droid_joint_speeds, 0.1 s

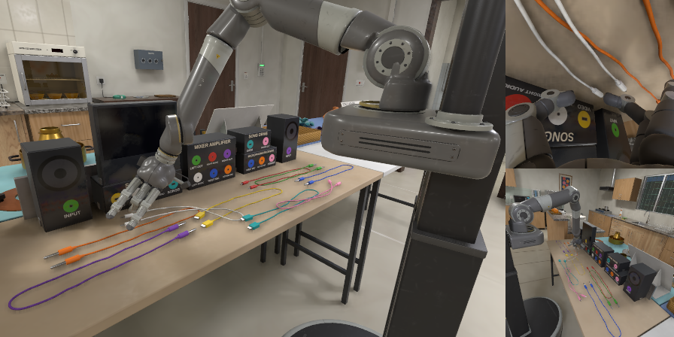R joints 2 64 20 98 39 -7 -148, 686 204 28, 38 27 -88, -43 90 8, 46, tips 0 -36 158, 30 125 157, 0 33 160, -30 125 156. Torso joints 867. Base. Camera -7 718 437, 47 -82 -32, -86 -51 4

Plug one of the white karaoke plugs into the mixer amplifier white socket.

[0.00, 0.04, 0.04, -0.06, -0.04, -0.01, -0.01, 0.71, 0.000, 0.013, 0.001, 0.000, 0.000, 0.000, 0.000, -0.019, 0.000, 0.000, 0.000, 0.000, 0.000, 0.000, 0.000, 0.00]
